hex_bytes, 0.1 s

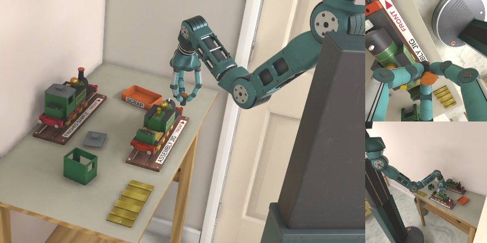R 108 839 1515, 8 98 -21, 27 -22 -94, 13, tips 0 -13 152, 13 7 153, -14 8 152. Base. Camera 1013, 7 52 85, 99 -12 0

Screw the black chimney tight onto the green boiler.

7D77347DE80F8217C5FFC8008008007F3800800800800800800800800
